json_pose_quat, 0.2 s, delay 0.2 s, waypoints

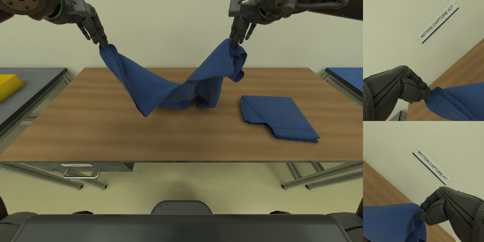R 538 -155 1164, 34 0 -94, 94 0 34, 0, tips 13 33 105, 17 45 106, 3 42 106, -10 38 102, -23 40 91. L 539 235 1163, 34 0 -94, -94 0 -34, 0, tips 13 -33 106, 18 -44 106, 4 -44 106, -10 -38 102, -24 -40 92. Base. Head 0 52. Camera 129 0 1298, 62 0 -79, 0 -100 0
{"right": {"position": [0.538, -0.155, 1.164], "rotation": [0.123, 0.697, 0.696, 0.124], "gripper": 0.000, "thumb": [0.013, 0.033, 0.105], "index": [0.017, 0.045, 0.106], "middle": [0.003, 0.042, 0.106], "ring": [-0.010, 0.038, 0.102], "little": [-0.023, 0.040, 0.091]}, "left": {"position": [0.539, 0.235, 1.163], "rotation": [0.122, -0.697, 0.696, -0.122], "gripper": 0.000, "thumb": [0.013, -0.033, 0.106], "index": [0.018, -0.044, 0.106], "middle": [0.004, -0.044, 0.106], "ring": [-0.010, -0.038, 0.102], "little": [-0.024, -0.040, 0.092]}, "base": [0.000, 0.000, 0.000], "head": [0.000, 0.900]}

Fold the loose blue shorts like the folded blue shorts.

{"right": {"position": [0.538, -0.155, 1.214], "rotation": [0.120, 0.697, 0.696, 0.121], "thumb": [0.017, 0.065, 0.087], "index": [0.016, 0.025, 0.097], "middle": [0.004, 0.030, 0.100], "little": [-0.023, 0.041, 0.092]}, "left": {"position": [0.539, 0.235, 1.213], "rotation": [0.121, -0.698, 0.696, -0.119], "thumb": [0.018, -0.070, 0.086], "index": [0.015, -0.022, 0.096], "middle": [0.004, -0.034, 0.101], "ring": [-0.010, -0.039, 0.103], "little": [-0.023, -0.041, 0.092]}, "head": [-0.002, 0.900]}
